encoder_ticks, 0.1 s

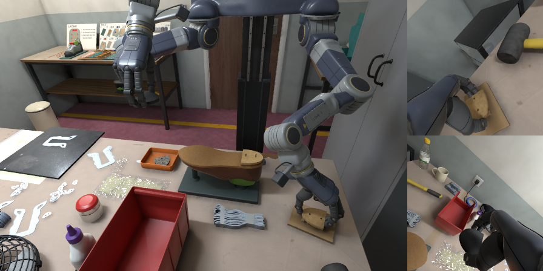R joints 45 89 -54 86 63 -96 32, 572 -255 332, 0 0 -100, 100 -3 0, 50, tips 15 15 124, 24 78 125, 6 81 125, -10 43 56, -22 42 51. L joints 11 67 -77 51 29 -97 109, 624 183 31, 0 0 -100, -33 -94 0, 51, tips 15 -13 125, 24 -80 125, 6 -80 125, -10 -40 59, -21 -41 54. Torso joints 657. Base. Camera 1055 6 566, -80 -20 -56, -21 98 -6
2563,3065,1438,3029,2759,956,2414,50,15,15,124,24,78,125,6,81,125,-10,43,56,-22,42,51,2174,2811,1168,2632,2380,940,3283,51,15,-13,125,24,-80,125,6,-80,125,-10,-40,59,-21,-41,54,657,0,0,2048

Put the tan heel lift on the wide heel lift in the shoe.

2563,3066,1438,3029,2759,956,2415,35,16,36,120,23,69,124,6,69,123,-10,43,56,-22,42,51,2184,2829,1183,2663,2387,909,3268,37,16,-35,121,23,-68,124,6,-69,123,-10,-41,58,-21,-41,53,657,0,0,2048
